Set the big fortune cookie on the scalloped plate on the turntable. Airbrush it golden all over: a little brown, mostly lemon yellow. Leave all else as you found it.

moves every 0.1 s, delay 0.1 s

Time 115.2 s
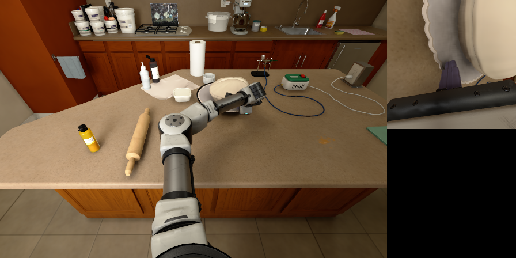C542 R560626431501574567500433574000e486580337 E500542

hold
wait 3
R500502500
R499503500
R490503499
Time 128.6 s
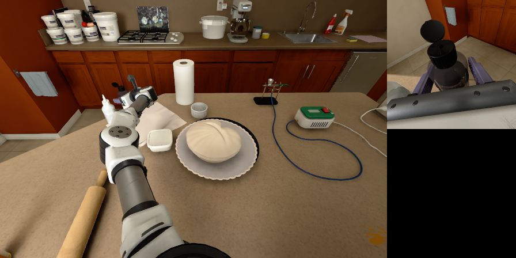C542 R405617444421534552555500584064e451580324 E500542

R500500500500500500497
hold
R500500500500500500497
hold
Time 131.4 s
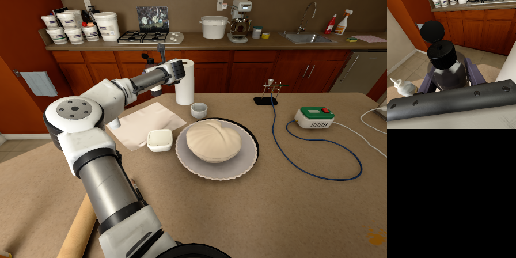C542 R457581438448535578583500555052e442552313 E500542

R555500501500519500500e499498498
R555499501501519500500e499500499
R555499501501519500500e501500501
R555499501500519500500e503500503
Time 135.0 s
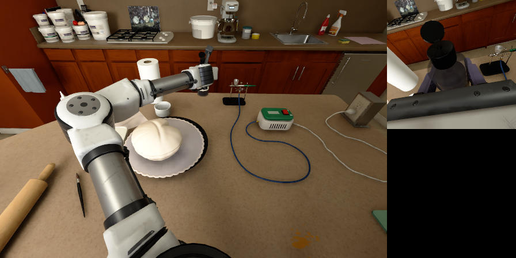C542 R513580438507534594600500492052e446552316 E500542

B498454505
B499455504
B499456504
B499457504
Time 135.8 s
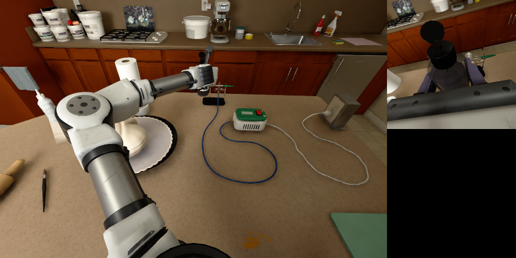C542 R513580438507534594600500492052e444552316 E500542

B499465504
B499468503
B499471503
B499474502
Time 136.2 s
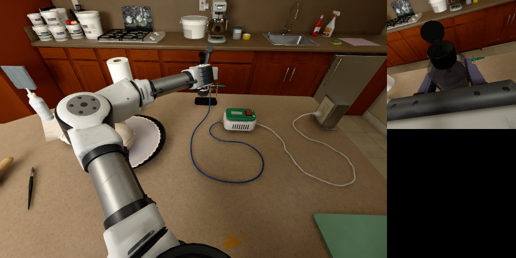C542 R513580438507534594600500492052e446552316 E500542

B499476502
B499479502
B500482502
B500486502
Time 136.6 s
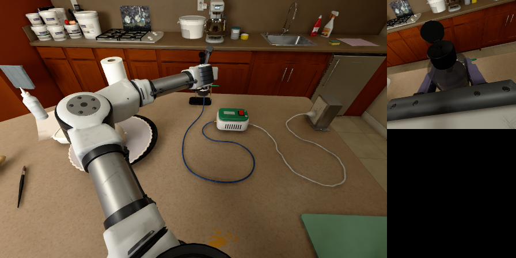C542 R513580438507534594600500492052e446552316 E500542

B500489501
B500493501
B500496500
hold
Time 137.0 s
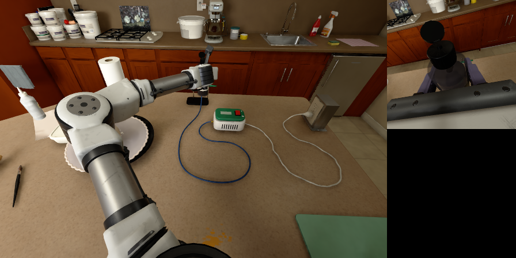C542 R513580438507534594600500492052e446552316 E500542

hold
hold
R503503506499499493500
R506507512497498485500
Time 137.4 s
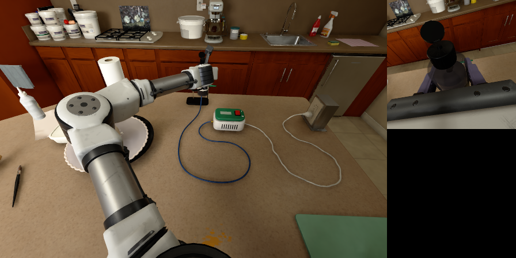C542 R513581439508534594600496493052e446553317 E500542

R508510515497497482500
R508509515497497482500
R507508514497497482500
R507507514497497482500
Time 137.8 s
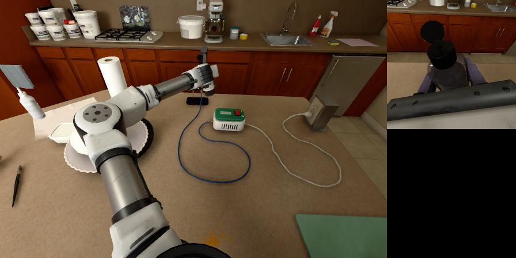C542 R516585445513536592596473497052e448560320 E500542

R507508515497497482500
R507508515497497482500
R507508514497498482500
R508508514497498482500
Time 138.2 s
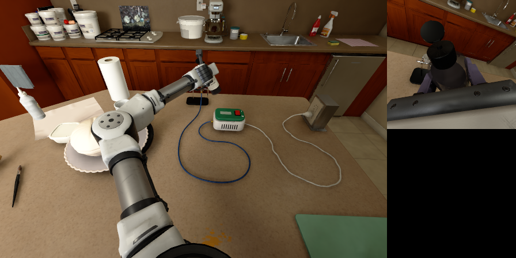C542 R520589452520537591584445504052e453571325 E500542

R507508515497497482500
R507508515497497482500
R507507515497497483500
R507507514497497483500
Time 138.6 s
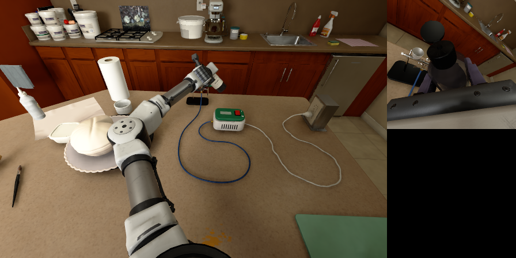C542 R523593459525536590566426511052e459578329 E500542

R507507514497497482500
R507507513497497483500
R504504508498498489500
R501501503
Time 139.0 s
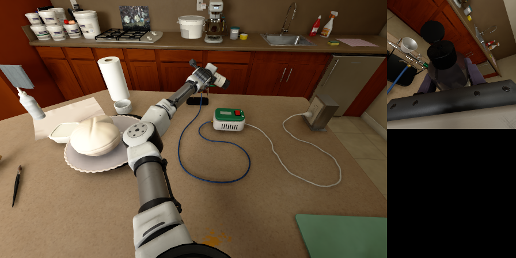C542 R526596464529534589548414517052e465583331 E500542

hold
hold
R508504514501501494500e517501506
R516508527502502487500e536504512
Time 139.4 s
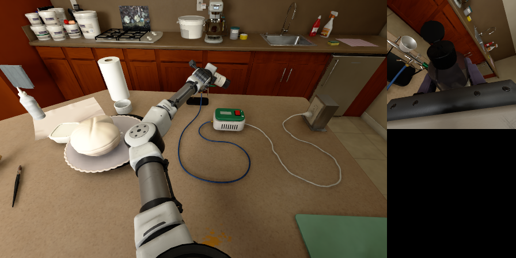C542 R526597465530533589547413517052e465584331 E500542

R518510528502502484500
R513507521501501484500
R506503511500500484500
R502501504499499484500
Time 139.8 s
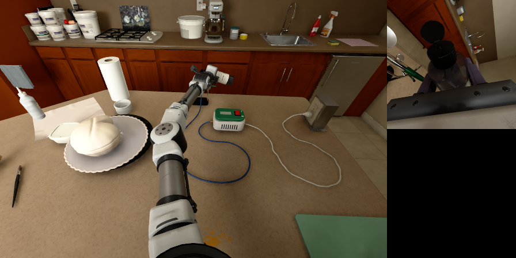C542 R533601475539524589524404515052e483588336 E500542

R498501501499500484500
R497500500499500484500
R495497500499500484500
R496493500499500485500
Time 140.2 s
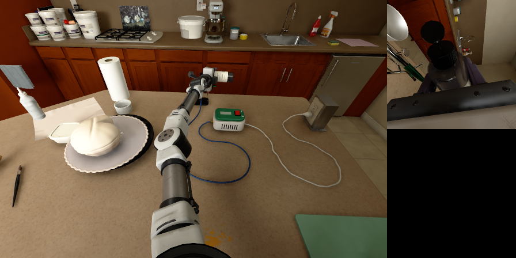C542 R532601475543516589501401517052e483593335 E500542

R497496500500500491500
hold
R500499499500500499500
hold
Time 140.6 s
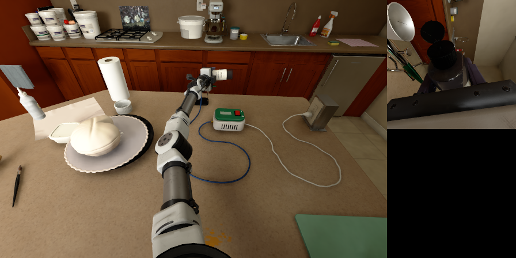C542 R531600475544513589493402518052e484595335 E500542

hold
hold
hold
hold
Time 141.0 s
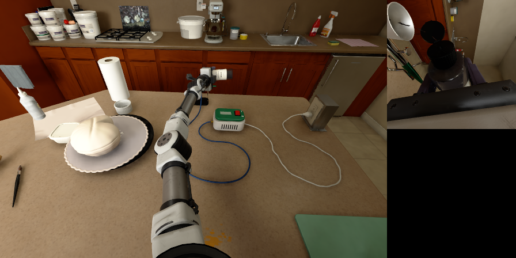C542 R531600475544513589493402518052e483595335 E500542

R500499500
hold
hold
R500500500500500501500
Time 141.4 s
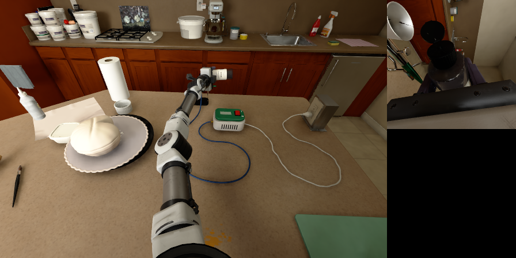C542 R531600475544513589493402518052e484595335 E500542

R502502500500500506500
R504504499501500512500
R505502499501500515500e497486502
R504499499501500515500e497484502
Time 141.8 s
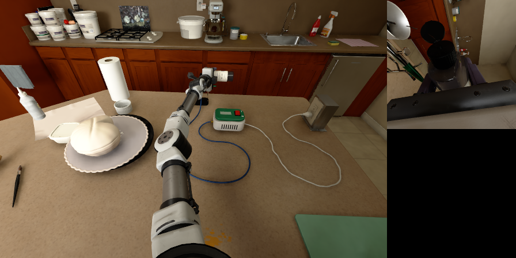C542 R532602475543517589505402517052e483593335 E500542

R502497500501500515500e500484502
R499498499501500515500
R497495493500499515500
R495494485499499515500
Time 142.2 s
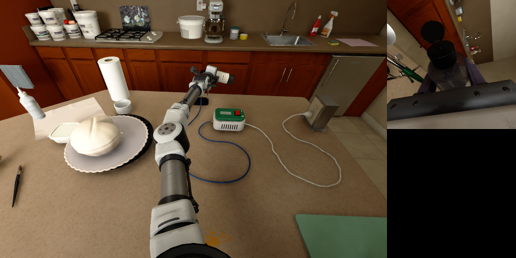C542 R532600474537526589530406515052e481585336 E500542

R492493476499499515500
R491493473499499514500
R494494482499499509500
R498497493
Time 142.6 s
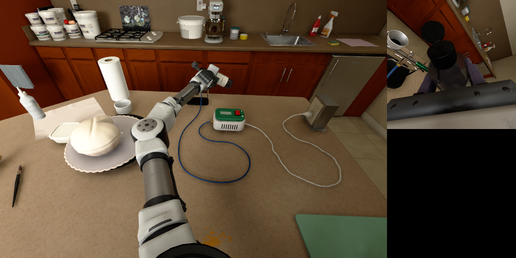C542 R529598465530533590548414516052e468580332 E500542

hold
hold
hold
hold
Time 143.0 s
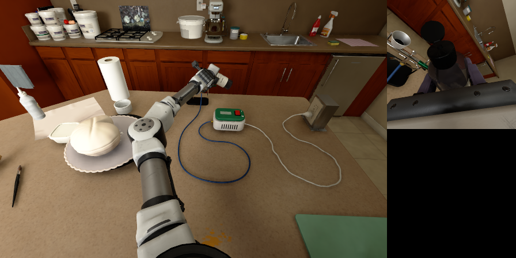C542 R529598465530533590548414516052e468580332 E500542

hold
R499491486501502507500
R497482472503503514500
R496476466504503517500
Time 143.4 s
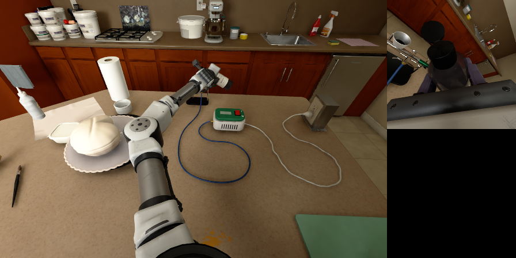C542 R529595461529534589554417514052e465579331 E500542

R496478467503503518500
R496481469503503518500
R495483470503503517500
R494485473503503518500
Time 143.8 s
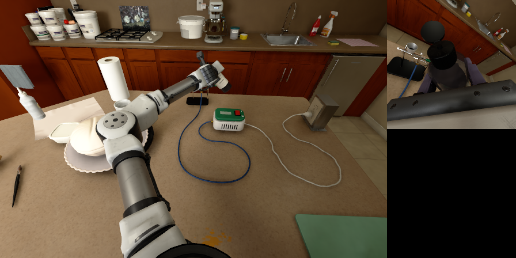C542 R527587448524535590574433507052e454570326 E500542

R492489476503503518500
R491494479503503518500
R489496481503503517500
R489497483503503517500
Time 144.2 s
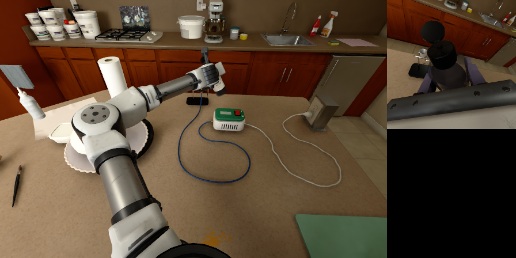C542 R523583438518536591589455500052e448561320 E500542

R488497483503503517500
R489498483503503518500e494477487
R487498484503503518500e494478486
R485497486503503517500e491488487
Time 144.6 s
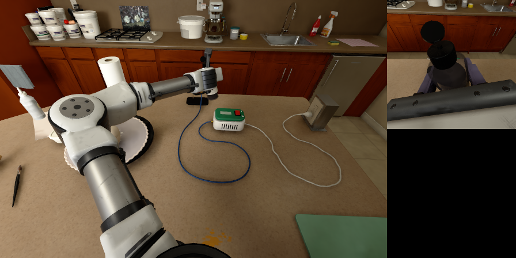C542 R517581430513535593598483493052e443550313 E500542

R480498489502502516500e488498489
R471498494501495511500e490500491
R462499498500488505500e491508495
R455499503500483501500e492513498
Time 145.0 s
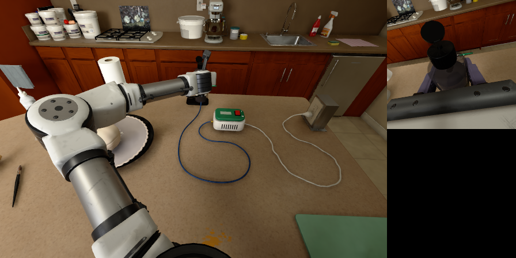C542 R505581427500534594600500500052e439551309 E500542

R449500506500482500500e494510499
R447500507500482500500
R447500506500482500500
R447499506500481499500
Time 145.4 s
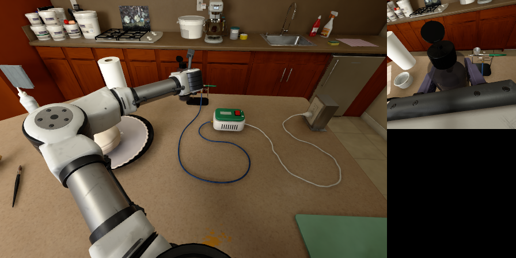C542 R483581430476534591597500526052e437554309 E500542

R447499506500481499500
R448499506500482500500
R448500505500482500500e505500505
R448500505500482500500e507500507
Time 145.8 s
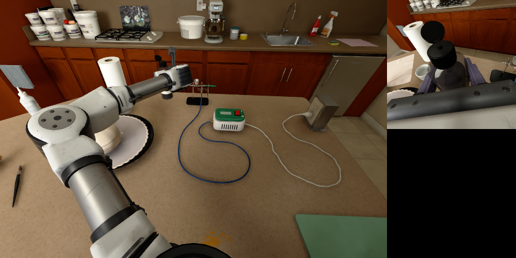C542 R460581433452535581586499551052e437555310 E500542

R448499505500482500500e508501508
R448499504499482500500
R449499504499482500500
R449499504500482500500
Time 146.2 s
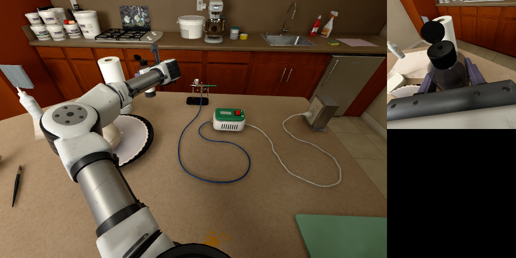C542 R440581436435535567572500570052e440555312 E500542

R453500504500483500500
R471500502500489500500
R491499500
hold
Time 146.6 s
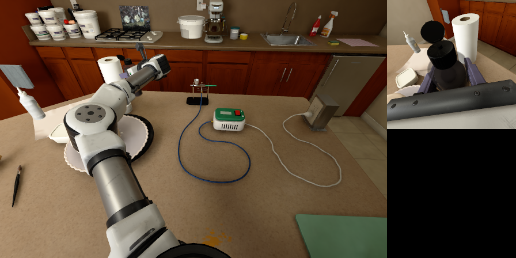C542 R424581437423535553556500583052e445559318 E500542

hold
R500499500
hold
R500499500
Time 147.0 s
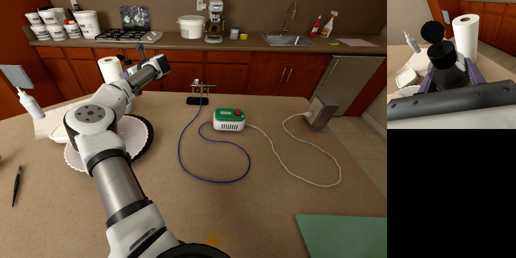C542 R424581437423535553557500582052e445559318 E500542

B500503500
B500506499
B500510499
B501513499
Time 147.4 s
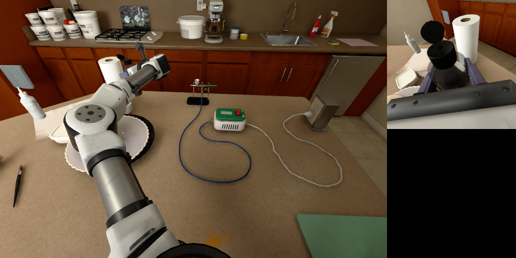C542 R424581437423535553557500582052e445559318 E500542

B501516499
B501519498
B500523498
B501525497
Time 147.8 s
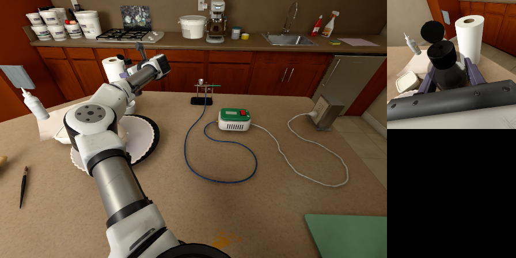C542 R424581437423535553557500582052e445559318 E500542

B501528497
B501530497
B501533497
B501535497
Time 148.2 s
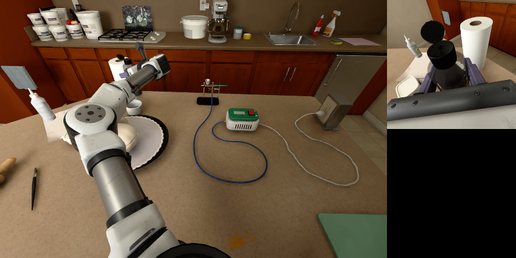C542 R424581437423535553557500582052e445559318 E500542

B501537496
B501539496
B502541496
B502542496
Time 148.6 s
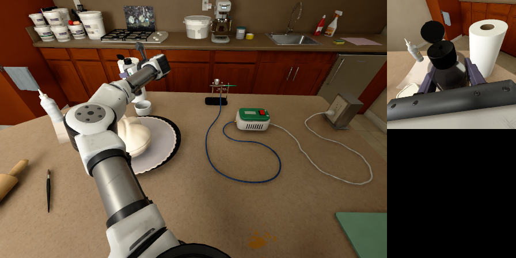C542 R424581437423535553557500582052e445559318 E500542

B501543496
B501544496
B502545496
B502546496
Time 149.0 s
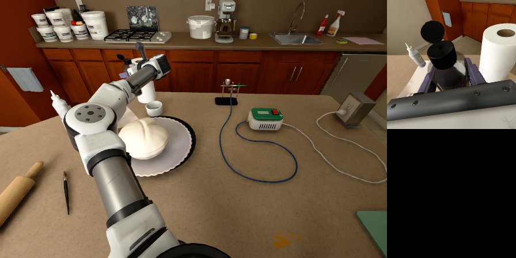C542 R424581437423535553557500582052e445559318 E500542

B502546496
B501546495
B501546495
B501545496
